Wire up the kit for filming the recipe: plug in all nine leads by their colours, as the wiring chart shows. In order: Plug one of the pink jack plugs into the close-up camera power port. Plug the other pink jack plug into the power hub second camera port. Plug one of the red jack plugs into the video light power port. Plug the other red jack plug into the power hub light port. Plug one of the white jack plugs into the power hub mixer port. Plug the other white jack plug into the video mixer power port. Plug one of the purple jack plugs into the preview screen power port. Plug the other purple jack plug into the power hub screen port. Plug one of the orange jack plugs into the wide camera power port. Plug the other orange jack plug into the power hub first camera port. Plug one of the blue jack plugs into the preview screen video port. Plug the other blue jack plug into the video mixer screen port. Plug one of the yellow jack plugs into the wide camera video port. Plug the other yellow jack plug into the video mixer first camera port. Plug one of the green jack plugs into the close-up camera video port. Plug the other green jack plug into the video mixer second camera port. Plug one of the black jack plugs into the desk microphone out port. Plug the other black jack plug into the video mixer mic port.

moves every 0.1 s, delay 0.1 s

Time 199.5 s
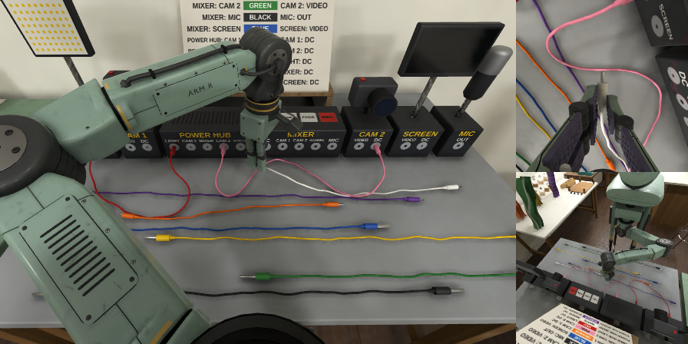C546 R498605357496600502551500586010e432555298 E500546

R478500506500518500500e491506491
R478500505500518500500e491505490
R479500505500518500500e492506491
R479500506500518500500
R479500507500518500500
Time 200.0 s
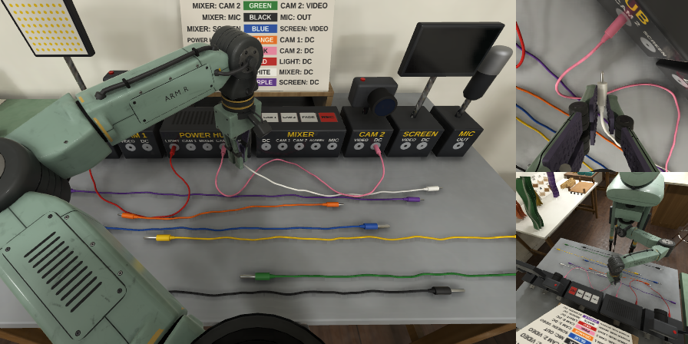C546 R488605360497600503575500566010e428558294 E500546

R479500506500518501500
R479500505501518501500
R479500505501518500500
R479502506500519500500e494506493
R479504508500519500500e496505495
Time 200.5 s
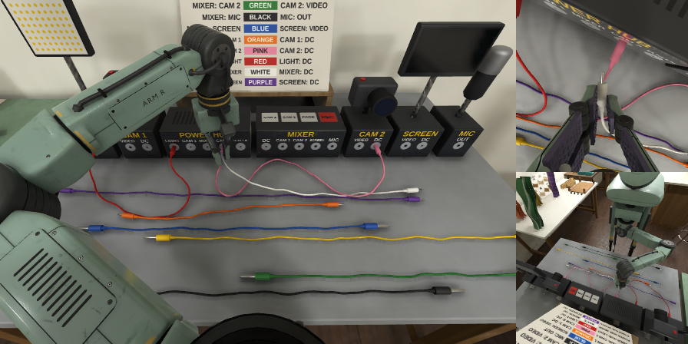C546 R477605363499600505593499538010e424563291 E500546

R479507510500518501500
R480511512500518501500
R483515514500516500500
R486517514500514500500
R493511509
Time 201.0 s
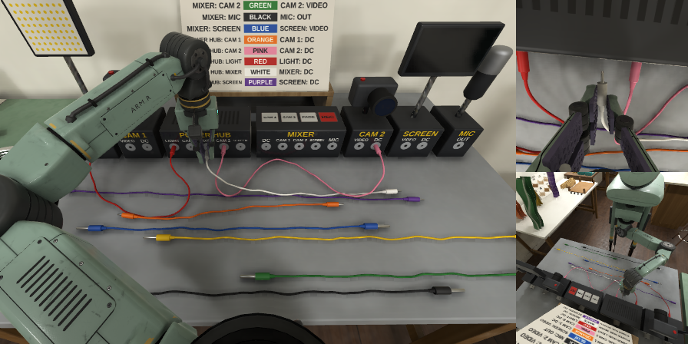C546 R466611370500600504600500504010e422569290 E500546

R498503503
hold
R500500499500501500500
hold
R500500500500500500500
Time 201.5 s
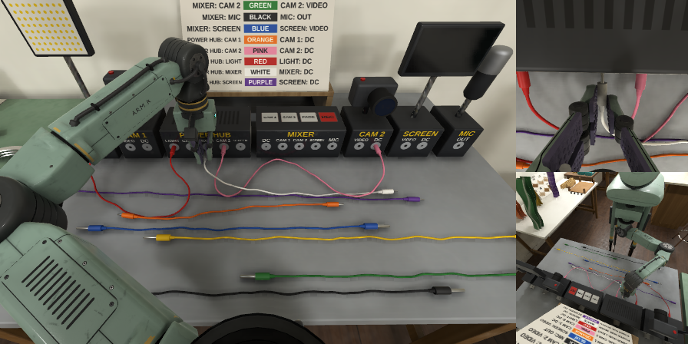C546 R465612370500600505600500501010e422569290 E500546

hold
R499500503
R499500506
R500500507
R500500507
R500500507
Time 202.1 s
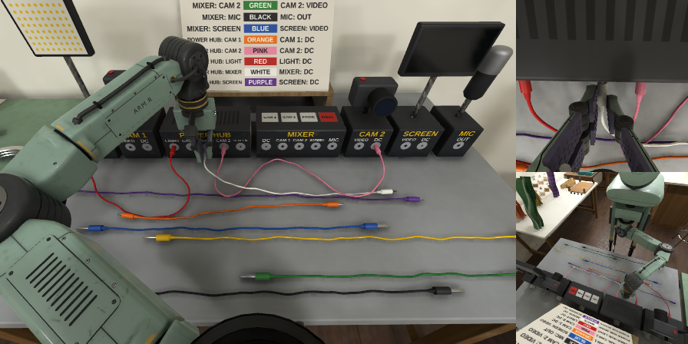C546 R465612372500600505600500502010e423570292 E500546

R500500509
R500500511e504498506
R500500512e505496507
R500501511
hold
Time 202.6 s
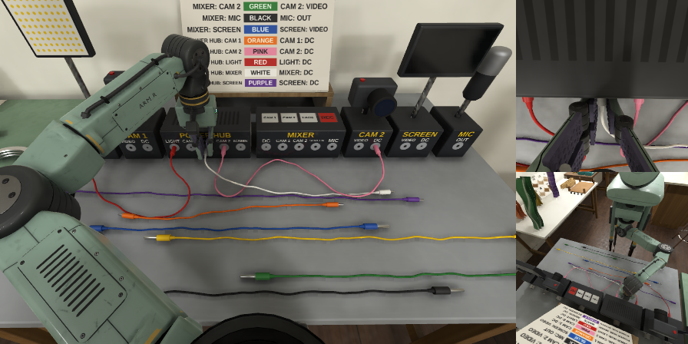C546 R465613376500600503600500502010e425569295 E500546

hold
R500501502
R500501499
hold
R500500499
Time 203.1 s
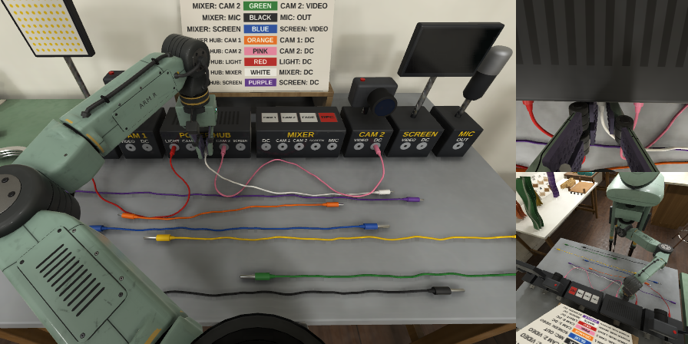C546 R465613376500600505600500502010e425569294 E500546

hold
hold
R500500499500500500510
hold
hold
hold
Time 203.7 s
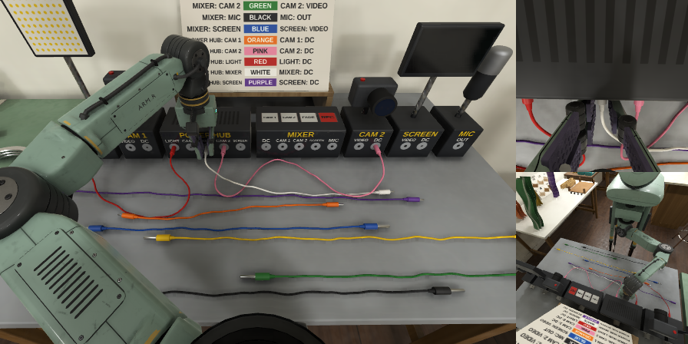C546 R465613375500600505600500502021e425569294 E500546

hold
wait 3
R505488490500505500503
R511478481500510500500
R521481477500514500500
R531490479500517500500e500496499
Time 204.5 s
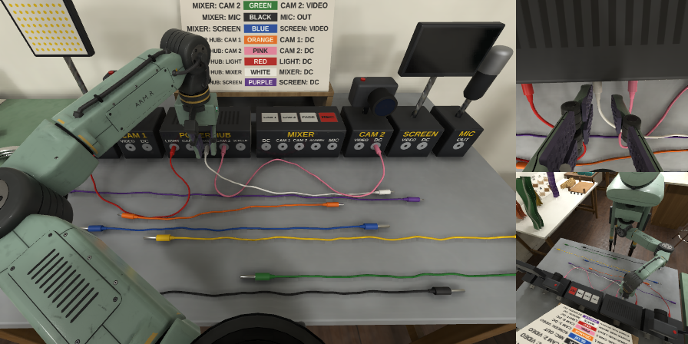C546 R468607370500600505600500492023e424567291 E500546

R542497484499519500500e505496507
R550498487499519499500e511496516
R553499490499518499500e515497521
R553500492500517500500
R553500493500517500500
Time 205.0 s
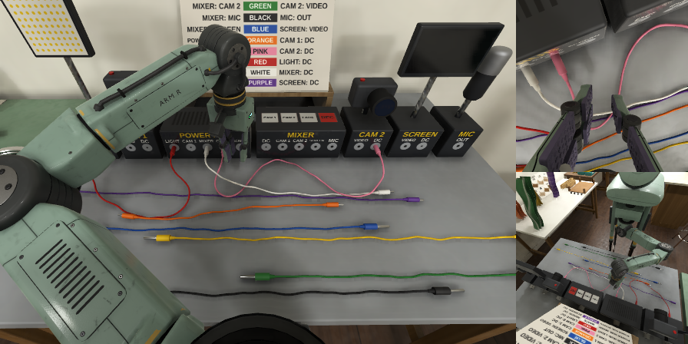C546 R490605363502600505593500463023e428565297 E500546

R553500493500517500500
R553500492500517499500e525499526
R554500492500517499500e528496526
R553500493500517500500e531496526
R554500493500517500500e533499526
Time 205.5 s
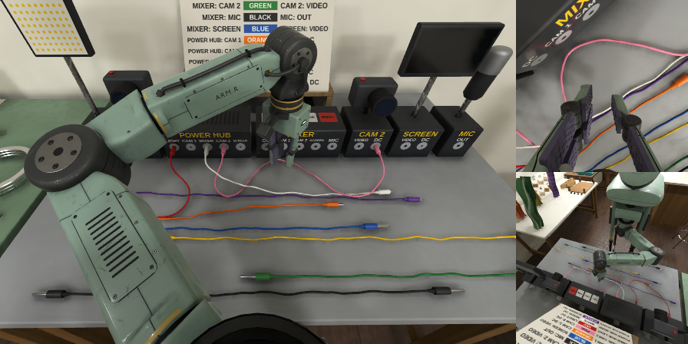C546 R518605359503600504577500436023e441564311 E500546

R554500493500517499500e536499525
R554500492500517499500e537498523
R552500493500516499500e539498521
R554500493500517499500e542499520
R553501493500517500500e544499518
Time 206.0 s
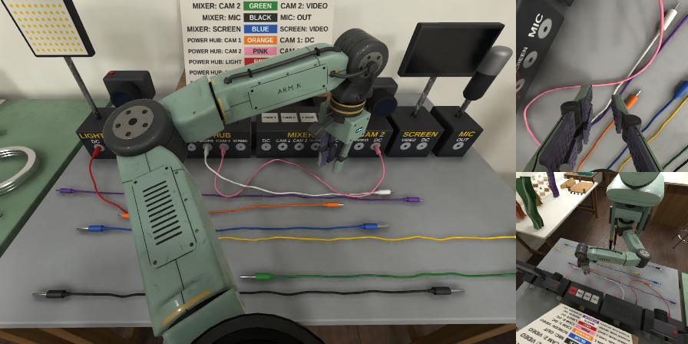C546 R547605355504600503553500415023e461563324 E500546

R552501493500517500500e544499515
R550503493500517499500
R547505493501518499500
R540509493501519499500
R530512494500517500500
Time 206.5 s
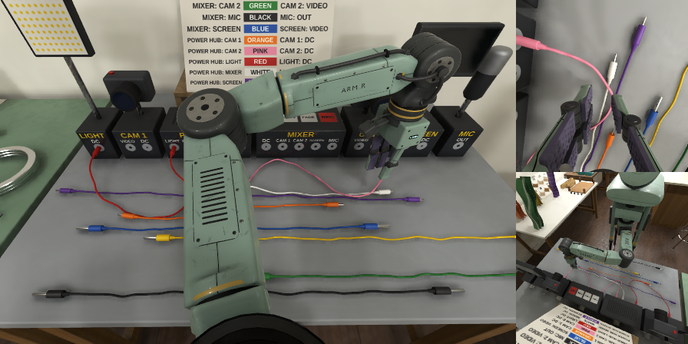C546 R574606351505600501523500403023e485564332 E500546

R517510497500511500500
Re503499500
hold
hold
R505512500500500499493
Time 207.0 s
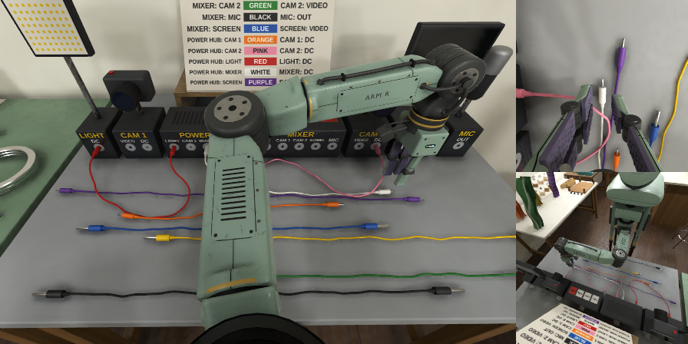C546 R582610350504600500507500400023e492565333 E500546

R510523501
R508526501
R504521501
R499516500
R495513499
